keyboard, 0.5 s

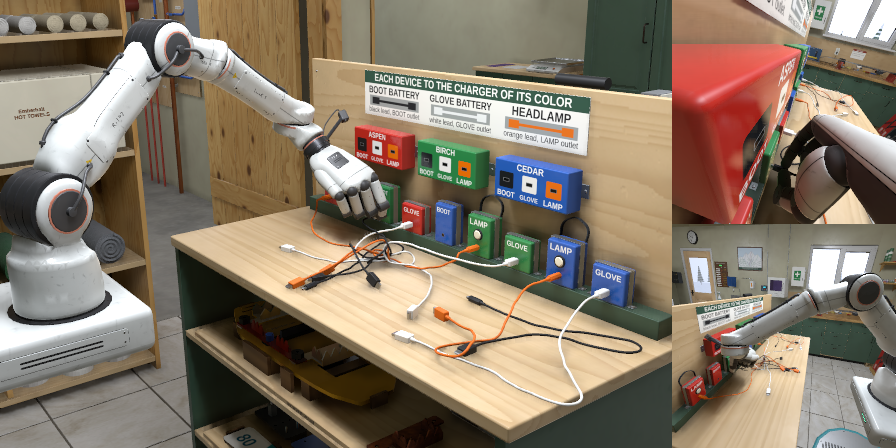R 73 523 1708, 34 92 18, 54 -3 -84, 0, tips 23 55 154, 26 80 157, 9 65 89, -15 61 79, -31 59 72. Base. Camera 570, -1 30 95, 100 2 0

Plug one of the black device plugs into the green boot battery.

> d6 f2 w4 e1
